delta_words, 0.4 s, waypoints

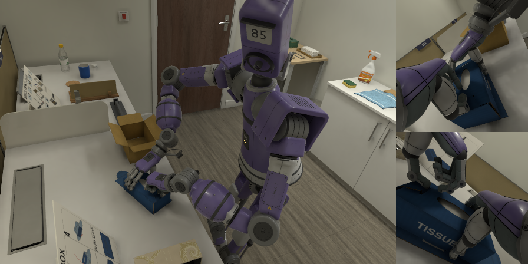R -165 896 872, -21 95 -22, -66 -31 -69, 95, tips 10 -4 125, 21 108 122, 4 104 126, -11 108 121. L -103 864 805, -20 97 14, 82 25 -52, 4, tips 18 -33 107, 18 -61 108, 6 -43 74, -10 -40 66. Base. Camera 1769, 4 57 82, 100 -8 0

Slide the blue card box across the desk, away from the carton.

R right 1 down 1 tipaway 0 close 15t501518502i500485504m500493501r501499500 L left 2 down 3 away 1 tipaway 1 tipleft 1 open 1t499500500i500499500m500500500r500500499 B500500500
